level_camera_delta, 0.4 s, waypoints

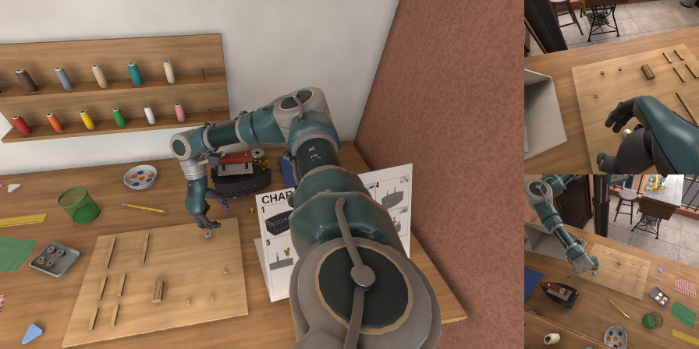R -122 595 431, 53 85 7, -45 35 -82, 38, tips 15 20 124, 24 74 125, 6 73 125, -10 40 66, -21 39 60. Base. Head -60 45. Camera 705, 0 71 71, 100 0 0

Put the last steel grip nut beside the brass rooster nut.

R476515494480461533501t499500500m500500500r500500500l500500500 B500500500
